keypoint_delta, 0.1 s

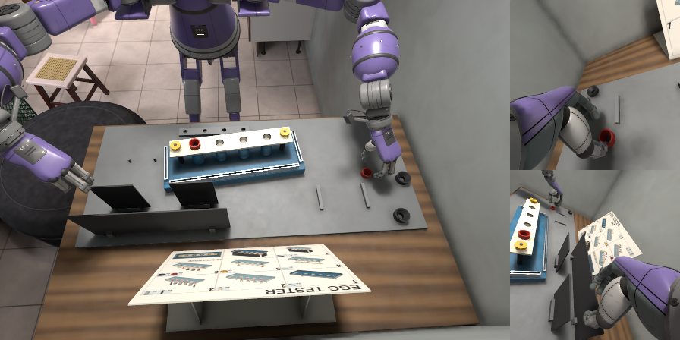R -394 563 293, 0 100 0, 88 0 -48, 38, tips 15 20 124, 24 73 126, 6 74 125, -10 40 66. L 358 723 428, 0 100 0, -54 -1 84, 42, tips 15 -19 125, 24 -76 126, 6 -75 126, -10 -40 66. Base. Camera 797, 1 87 49, 100 -1 0

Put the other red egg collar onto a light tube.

R500500500496500502504500498t499500501i500501500m500501500r500500500 L500504500502500496497500504t500500500i500500500r500500500
